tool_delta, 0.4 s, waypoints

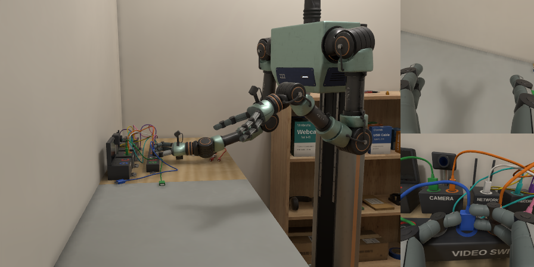R -215 374 1722, -100 5 1, 0 -13 99, 11, tips 0 -16 130, 12 11 130, -12 15 132. L 85 192 1158, -83 41 -38, -41 0 91, 126, tips 0 75 145, 12 -74 147, -12 -74 147. Base. Camera 1228, 0 17 99, 100 1 0

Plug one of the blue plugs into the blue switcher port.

R503500486500500500519t500491501i500512501m500508499 L500500500500500500500 B500500500
